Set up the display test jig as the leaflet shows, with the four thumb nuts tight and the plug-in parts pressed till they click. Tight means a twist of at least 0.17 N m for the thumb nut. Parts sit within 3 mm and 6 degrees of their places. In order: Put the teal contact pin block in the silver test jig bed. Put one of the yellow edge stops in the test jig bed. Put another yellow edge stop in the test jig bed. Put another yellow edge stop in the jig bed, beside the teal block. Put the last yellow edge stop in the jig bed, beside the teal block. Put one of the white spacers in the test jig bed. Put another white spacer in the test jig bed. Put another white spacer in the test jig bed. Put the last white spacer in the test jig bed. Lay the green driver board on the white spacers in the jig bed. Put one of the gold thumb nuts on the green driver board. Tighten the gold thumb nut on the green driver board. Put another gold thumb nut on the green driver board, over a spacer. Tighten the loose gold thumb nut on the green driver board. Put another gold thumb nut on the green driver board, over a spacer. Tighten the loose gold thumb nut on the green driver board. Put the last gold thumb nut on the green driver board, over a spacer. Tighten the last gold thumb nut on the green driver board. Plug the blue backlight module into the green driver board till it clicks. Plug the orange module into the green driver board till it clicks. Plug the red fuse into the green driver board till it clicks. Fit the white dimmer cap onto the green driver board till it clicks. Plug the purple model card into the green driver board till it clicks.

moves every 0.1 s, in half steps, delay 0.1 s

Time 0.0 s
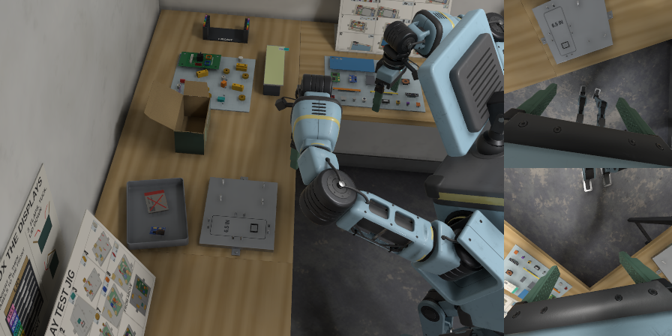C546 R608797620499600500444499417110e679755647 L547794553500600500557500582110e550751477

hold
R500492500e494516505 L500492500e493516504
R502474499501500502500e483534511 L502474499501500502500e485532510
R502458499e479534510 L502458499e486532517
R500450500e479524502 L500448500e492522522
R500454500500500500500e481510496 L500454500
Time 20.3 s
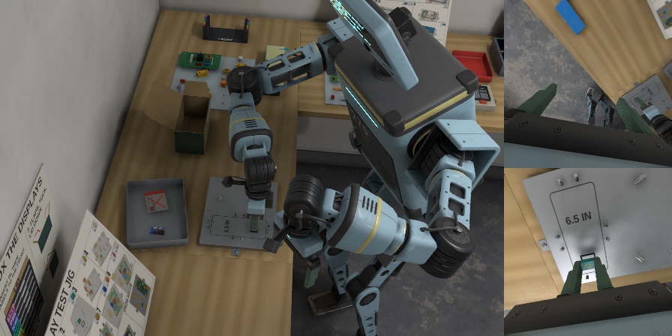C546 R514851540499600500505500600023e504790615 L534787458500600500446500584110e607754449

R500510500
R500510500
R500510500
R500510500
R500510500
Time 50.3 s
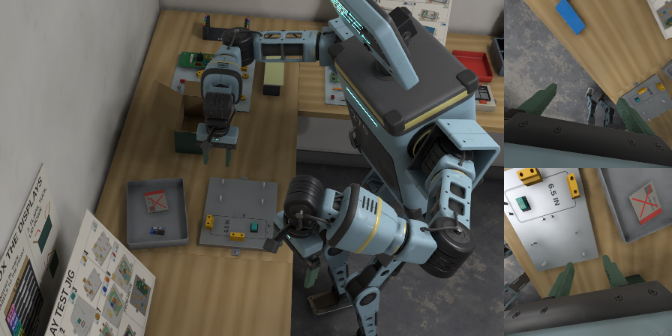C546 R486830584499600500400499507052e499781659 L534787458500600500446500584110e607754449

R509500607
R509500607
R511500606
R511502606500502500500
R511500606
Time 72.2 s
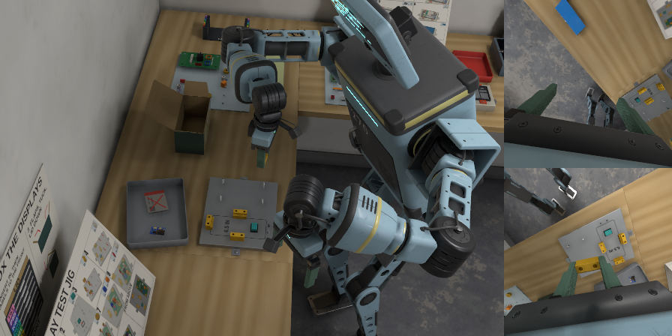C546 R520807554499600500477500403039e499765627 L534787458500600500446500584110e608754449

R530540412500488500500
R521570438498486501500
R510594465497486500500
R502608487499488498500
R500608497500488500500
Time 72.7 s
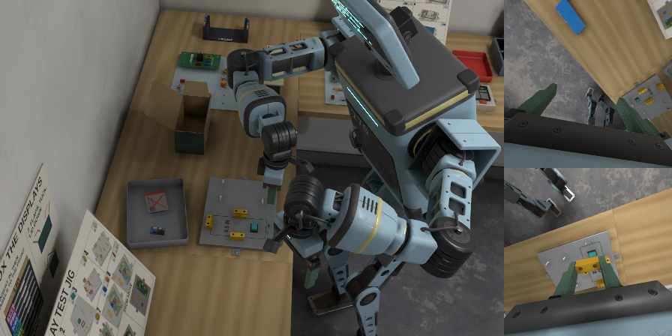C546 R525827540499600500488500401039e503776613 L534787458500600500446500584110e608754449

R500600500500488500500
R501588502500490500500
R500568503498494501500
R498548501
R500524500
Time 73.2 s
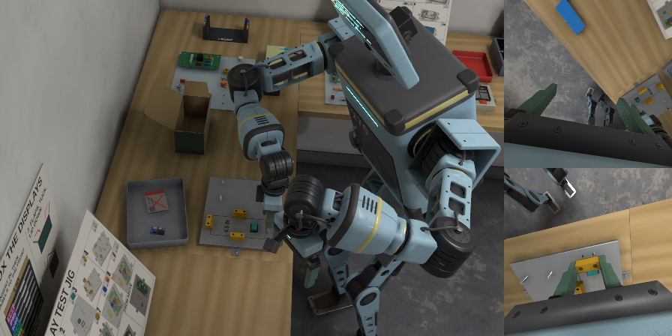C546 R524848540499600500495500400039e504787613 L534787458500600500446500584110e608754449

hold
R500500500
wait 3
R500502500
R500504500502500499500
R499504498
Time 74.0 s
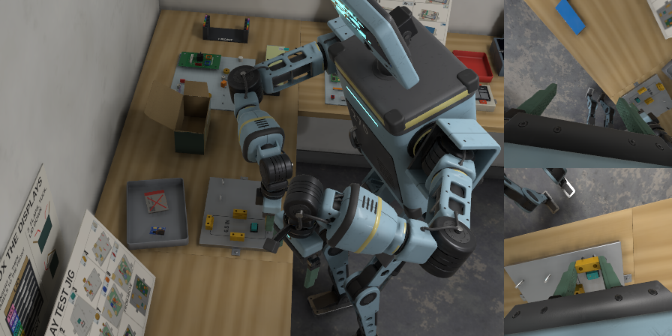C546 R524850540499600500495500400039e505787613 L534787458500600500446500584110e608754449

R499504498
R499506498
R500510500
R500510500
R500510500
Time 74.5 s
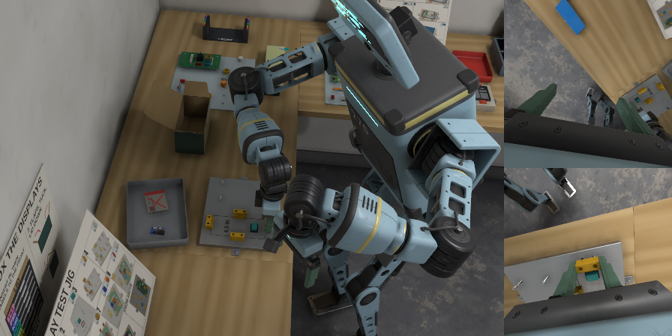C546 R524851540499600500495500400039e505788613 L534787458500600500446500584110e608754449

R500510500
R500512500
R500512500
R500510500
R500510500
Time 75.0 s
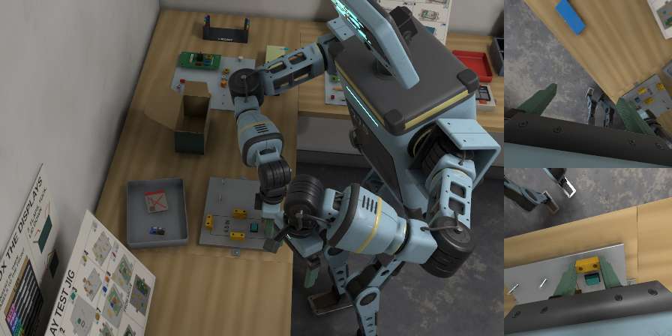C546 R524854540499600500495500400039e505790613 L534787458500600500446500584110e608754449

R500510500
R500512500
R500516500
R501518502502500499500
R500500500
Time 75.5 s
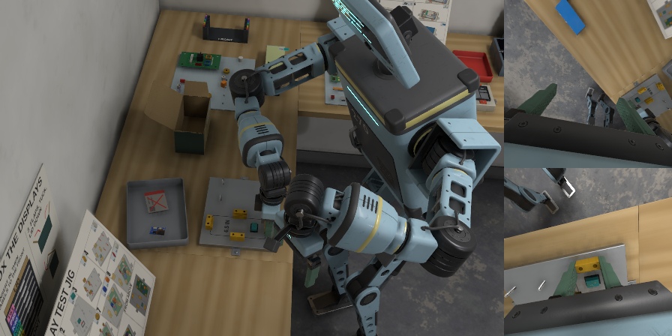C546 R524855539499600500495500400039e505790613 L534787459500600500446500584110e608754449

hold
R500500500500500500500
hold
hold
hold
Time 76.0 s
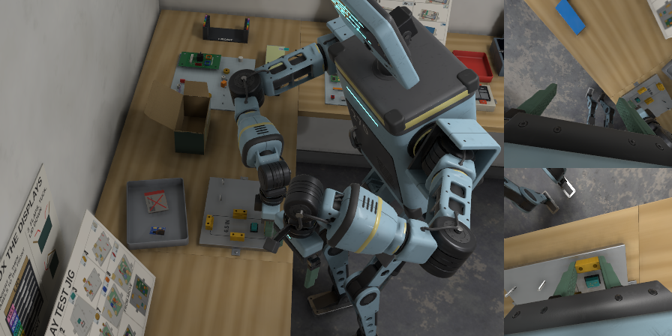C546 R524855540500600500495500400039e505790613 L534787458500600500446500584110e608754449

R500500500500500500510
R500500500500500500508
hold
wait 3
R500488500
R500466500
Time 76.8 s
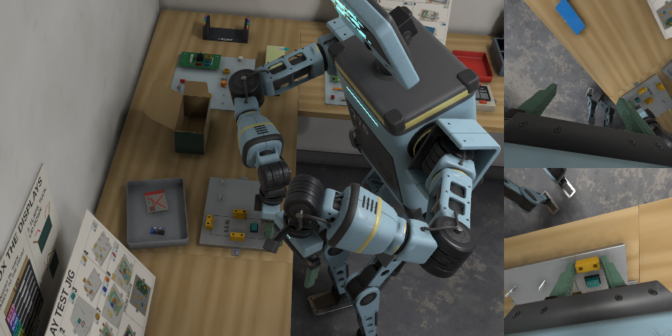C546 R524855540500600500495500400047e505790613 L534787458500600500446500584110e608754449

R500438500500506500500
R500414500500514500500
R497398500500518500479
R497394500502520499500
R497392503502520499500
